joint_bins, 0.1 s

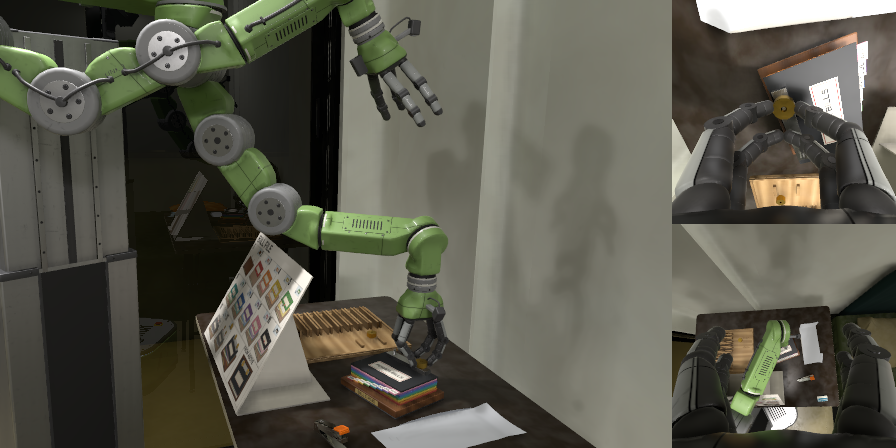R joints -56 58 48 16 151 107 -127, 465 405 579, 23 50 -83, 87 -48 -5, 126, tips 18 -74 147, 18 74 147, -18 74 147, -18 -74 147. L joints 36 23 3 62 147 106 170, 464 477 77, 0 0 -100, -51 -86 0, 20, tips 18 18 146, 18 -19 146, -18 -7 143, -18 7 143. Torso joints 826. Base. Camera 1086 -462 578, -66 72 -20, 73 68 2

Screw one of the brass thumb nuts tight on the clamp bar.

128 128 128 128 128 128 128 255 128 128 128 128 128 128 128 128 128 128 128 128 128 128 128 129 128 128 127 9 128 127 128 128 130 127 128 129 128 128 127 128 128 128 128 128
